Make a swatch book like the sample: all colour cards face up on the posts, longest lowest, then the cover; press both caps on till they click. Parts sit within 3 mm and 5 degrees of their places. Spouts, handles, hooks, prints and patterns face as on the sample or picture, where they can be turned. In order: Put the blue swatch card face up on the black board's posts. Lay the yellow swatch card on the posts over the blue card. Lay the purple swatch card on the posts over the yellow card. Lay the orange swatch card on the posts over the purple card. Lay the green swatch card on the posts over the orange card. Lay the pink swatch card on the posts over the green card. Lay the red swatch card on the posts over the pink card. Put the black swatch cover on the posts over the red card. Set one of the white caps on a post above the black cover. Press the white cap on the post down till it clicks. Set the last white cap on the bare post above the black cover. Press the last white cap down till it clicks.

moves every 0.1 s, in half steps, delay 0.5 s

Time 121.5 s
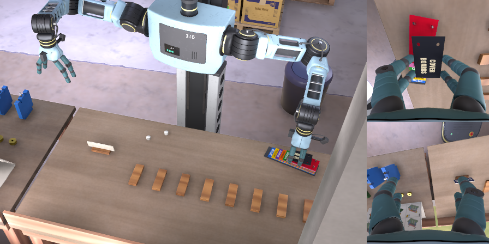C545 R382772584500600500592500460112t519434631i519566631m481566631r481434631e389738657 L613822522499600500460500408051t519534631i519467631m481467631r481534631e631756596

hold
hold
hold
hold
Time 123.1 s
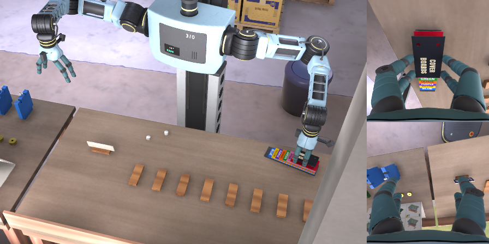C545 R382772584500600500592500460112t519434631i519566631m481566631r481434631e389738657 L619825522500600501452500412051t519534631i519467631m481467631r481534631e631756596

hold
hold
hold
hold
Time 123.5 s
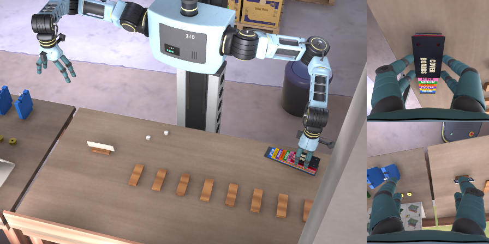C545 R382772584500600500592500460112t519434631i519566631m481566631r481434631e389738657 L620826521500600501452500412051t519534631i519467631m481467631r481534631e631756595

hold
L501500503
hold
hold
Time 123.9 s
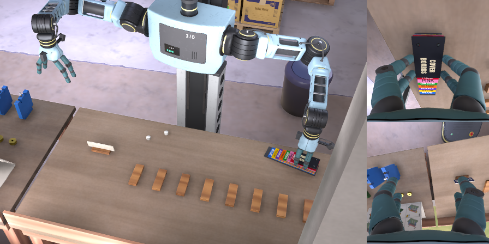C545 R382772584500600500592500460112t519434631i519566631m481566631r481434631e389738657 L620827522500600500452500412051t519534631i519467631m481467631r481534631e631756595

hold
L500502500
L500504500
L502506501
L502506501i500502500m500502500
Lt500499500i500501500m500501500r500499500
Lt500501500i500499500m500499500r500501500
Lt500504500i500497500m500497500r500504500
Lt500505500i500496500m500496500r500505500
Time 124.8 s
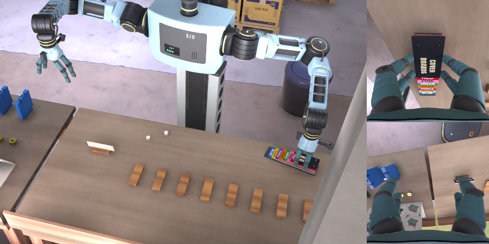C545 R382772584500600500592500460112t519434631i519566631m481566631r481434631e389738657 L620828521500600501452500412051t519534631i519467631m481467631r481534631e631756595

Li500496500m500496500r500504500
Lt500502500r500502500
hold
hold
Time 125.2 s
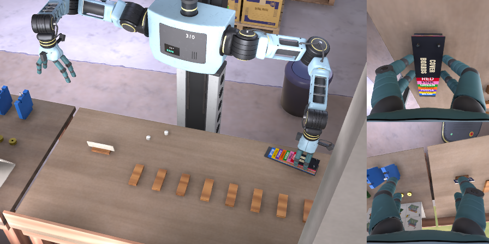C545 R382772584500600500592500460112t519434631i519566631m481566631r481434631e389738657 L620829521500600501452500412054t519535631i519466631m481466631r481535631e631756595

hold
L499490502
L501478503
L501460503
L501448503500502500500e499500509
L499446502e499502509
L499456502
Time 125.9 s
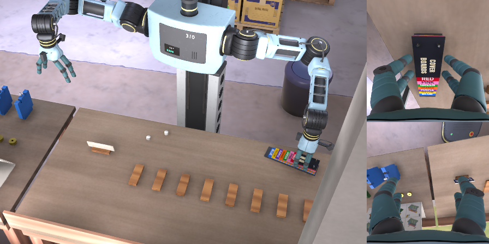C545 R382772584500600500592500460112t519434631i519566631m481566631r481434631e389738657 L620828521500600500452500412061t519539631i519462631m481462631r481538631e631756595

L501472503
hold
hold
hold
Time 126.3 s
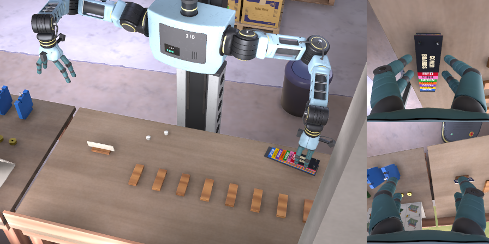C545 R382772584500600500592500460112t519434631i519566631m481566631r481434631e389738657 L620822521500600500452500413061t519539631i519462631m481462631r481538631e631756596

hold
B496498500
B484493500
B470487500
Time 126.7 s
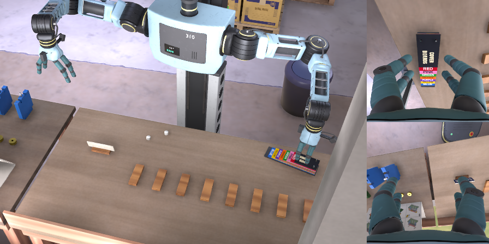C545 R382772584500600500592500460112t519434631i519566631m481566631r481434631e389738657 L620818522500600501451500413061t519539631i519462631m481462631r481538631e631756597

B460483500
L499492513 B460483500
B469487500
B485494500
hold
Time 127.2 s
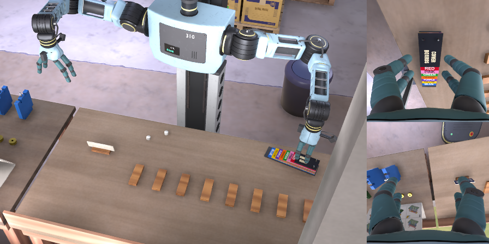C545 R382772588500600501592500460112t519434631i519566631m481566631r481434631e389738664 L620819526500600501451501413061t519539631i519462631m481462631r481538631e631756603

hold
hold
hold
hold
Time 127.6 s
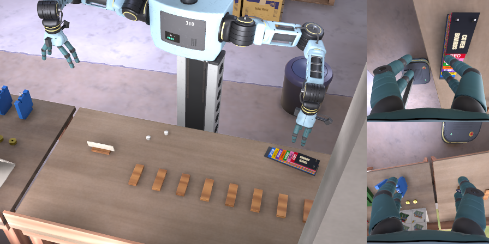C545 R382771607500600499592500460112t519434631i519566631m481566631r481434631e389738677 L620817544500600499451499413061t519539631i519462631m481462631r481538631e631756617

hold
hold
hold
hold
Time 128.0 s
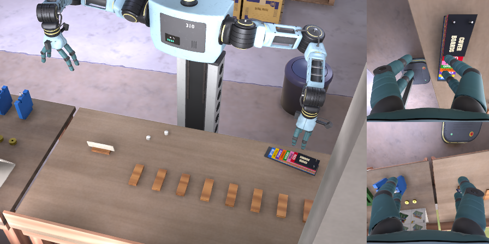C545 R383772603500600501592500460112t519434631i519566631m481566631r481434631e389738677 L620819540500600501451501413061t519539631i519462631m481462631r481538631e631756616

hold
hold
hold
L499500502t500494500i500506500m500506500r500494500
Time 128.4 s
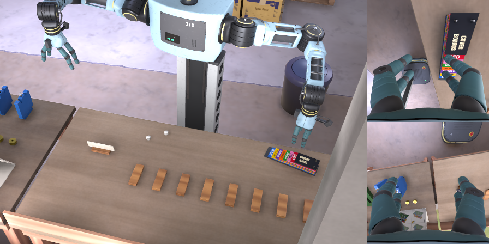C545 R382772603500600500592500460112t519434631i519566631m481566631r481434631e389738677 L620818541500600501451500413061t519539631i519462631m481462631r481538631e631756616

L495502501t500488500i500512500m500512500r500488500
L486504503500498500500t500488500r500488500
L468504506500496500500t500488500i500512500m500512500r500488500
L446504512500492500500t500497499i500504499m500504499r500496499
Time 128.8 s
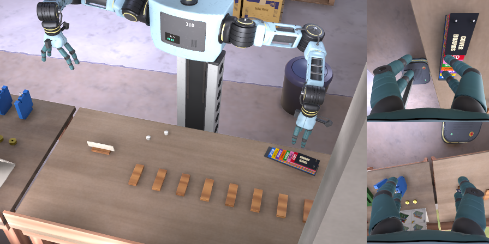C545 R382772604500600500592500460112t519434631i519566631m481566631r481434631e389738677 L620818541500600501451500413061t519539631i519462631m481462631r481538631e631756616

L416502515500488500500t500494499i500510498m500510498r500491498e500502496
L388500519500484500500t500498499i500503499m500503499r500498499e501502487
L367500522499482502500t500494499i500508498m500508498r500493499e501500475
L354500524499480502500t500499501i500500501m500500501r500499501e502496459
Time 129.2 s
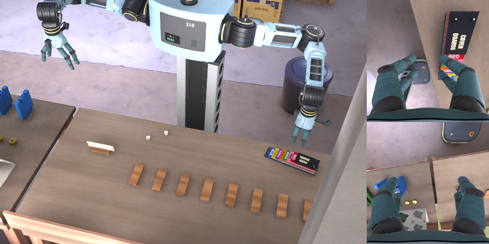C545 R383772604500600500592500460112t519434631i519566631m481566631r481434631e389738677 L618819541500600501452500412037t519526631i519473632m481473632r481527631e631755616

L349500525501478503500t500498500i500505499m500505499r500496500e500494439
L346498526501478503500t500502501i500498501m500498501r500502501e497490421
L343498527502478501500t500500501r500501501e493486400
L343498527500478500500e484478380
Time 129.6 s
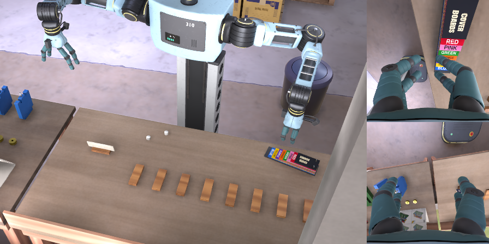C545 R383772604500600500592500460112t519434631i519566631m481566631r481434631e389738677 L604819544501600500458500409026t519521630i519479630m481479630r481521630e631755614

L343500527499478502500e470474365
L343500527501478503500
L345500528501478503500t500500499
L344498525501478503500
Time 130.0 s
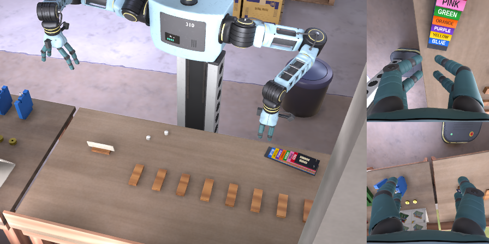C545 R382772604500600500592500460112t519434631i519566631m481566631r481434631e389738677 L580819547500600500469500405024t519521631i519481630m481481631r481520631e631754604

L344498525501478503500
L343498527501478503500
L342500528501478503500e350464369
L342500528501478503500e336472389
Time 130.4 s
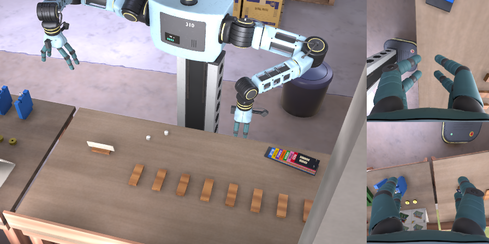C545 R382772604500600500592500460112t519434631i519566631m481566631r481434631e389738677 L556819551501600500480500402025t519520632i519479631m481479631r481521631e625749581

L341500527501478503500e331482409
L341500527501478503500e330490429
L341504527501478503500
L345512528500480504500
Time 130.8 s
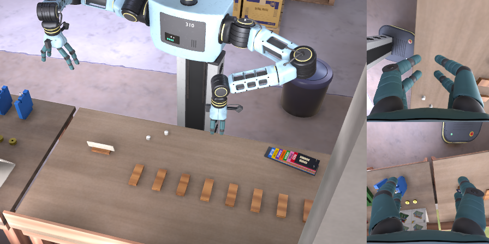C545 R382772603500600500592500460112t519434631i519566631m481566631r481434631e389738677 L533819555501600500492500400025t519521631i519479631m481479631r481521631e605742558

L356524525500482504500
L374534522500484504500
L401540517499486502500
L426542514499490502500
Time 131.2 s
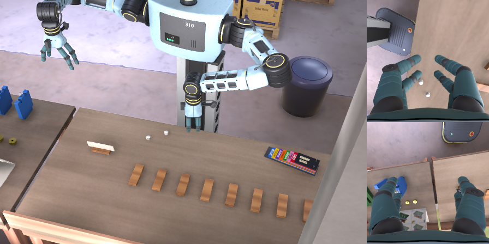C545 R382772604500600500592500460112t519434631i519566631m481566631r481434631e389738677 L508819559501600500504500400025t519521631i519479631m481479631r481521631e579740545

L455536508
L476528504
L492518502
hold
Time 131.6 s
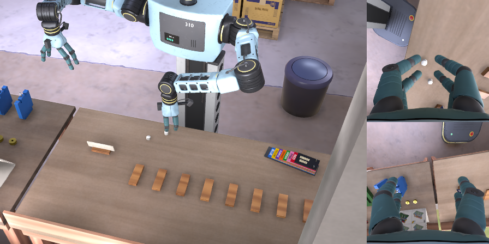C545 R382772604500600500592500460112t519434631i519566631m481566631r481434631e389738677 L488824563501600500513500401025t519521631i519479631m481479631r481521631e557744543

hold
hold
hold
hold
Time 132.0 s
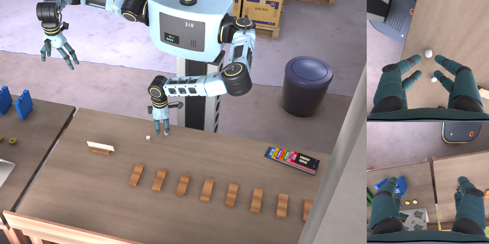C545 R382772604500600500592500460112t519434631i519566631m481566631r481434631e389738677 L482829564501600500515500401025t519521631i519479631m481479631r481521631e551747544

hold
L504498500
hold
hold
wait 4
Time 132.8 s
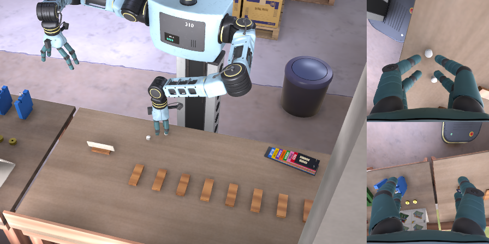C545 R382772604500600500592500460112t519434631i519566631m481566631r481434631e389738677 L482830564500600500515500401025t519521631i519479631m481479631r481521631e551747544

L504508500500498500500
L504516500
L504522500
L504522500
L503522499
L503518499
L502512501
hold
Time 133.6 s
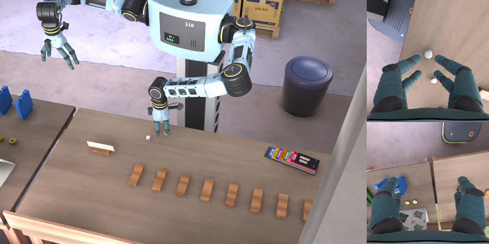C545 R382772604500600500592500460112t519434631i519566631m481566631r481434631e389738677 L482831564501600500516500401025t519521631i519479631m481479631r481521631e551748544

hold
L503502502t500496500i500504500m500504500r500494499
Lr500494499
Lt500496500i500504500m500505500r500494500
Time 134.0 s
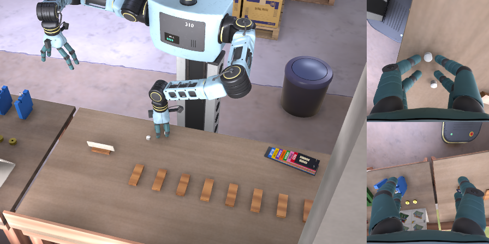C545 R382772604500600500592500460112t519434631i519566631m481566631r481434631e389738677 L483834563501600500516500401025t519521631i519479631m481479631r481521631e551750544

Lt500496500i500504500m500505500r500496500
Lt500499499i500503499m500503499r500498499
Lt500498500i500503499m500503499r500497499
Li500503499m500503499
